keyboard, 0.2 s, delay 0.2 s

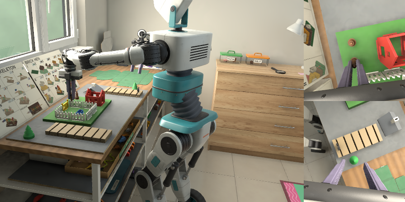R -90 487 1948, -13 98 -16, -75 0 66, 63. L -454 582 1609, 0 100 0, 98 0 -20, 13. Base. Camera 641, 2 34 94, 100 -5 0

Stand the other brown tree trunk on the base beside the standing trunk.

L> z21
